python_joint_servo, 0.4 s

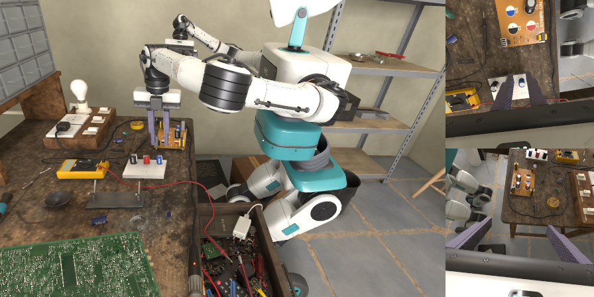R joints 66 65 -38 87 -66 103 -61, 454 -315 167, 2 62 -79, 100 -3 0, 128. L joints 105 27 -99 91 103 -87 -29, 485 109 79, 0 -1 -100, -100 1 0, 28. Torso joints 212. Base. Camera 384 824 486, -12 -85 -51, -99 9 9
right.servo_j([1.146, 1.137, -0.666, 1.511, -1.144, 1.803, -1.061])
right.gripper.move(0.128)
left.servo_j([1.826, 0.477, -1.731, 1.580, 1.798, -1.522, -0.500])
left.gripper.move(0.028)
torso.move(0.212)
base.move(0.000, 0.000, 0.000)

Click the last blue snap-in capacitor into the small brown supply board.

right.servo_j([1.147, 1.137, -0.667, 1.511, -1.145, 1.804, -1.060])
left.servo_j([1.828, 0.560, -1.767, 1.624, 1.787, -1.505, -0.545])
